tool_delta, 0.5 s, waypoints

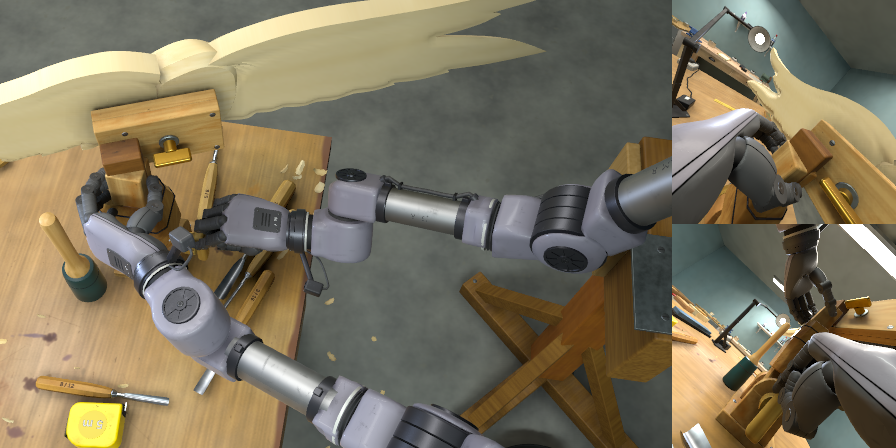R -156 1041 499, -77 62 13, -63 -77 -7, 0, tips 21 44 80, 20 48 125, 5 44 75, -11 40 66, -27 38 60. L -230 858 494, 1 26 97, 100 3 -2, 44, tips 15 -17 124, 23 -77 125, 5 -75 125, -13 -77 121, -33 -71 109. Base. Camera 2035, 4 89 46, 100 -4 0

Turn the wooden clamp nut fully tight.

R474497501500499499500t500500501i500499500m500500501r500500501l500500500 L503502509500500500485t503468491i499516497m500510497r500503499l500500500 B500500500
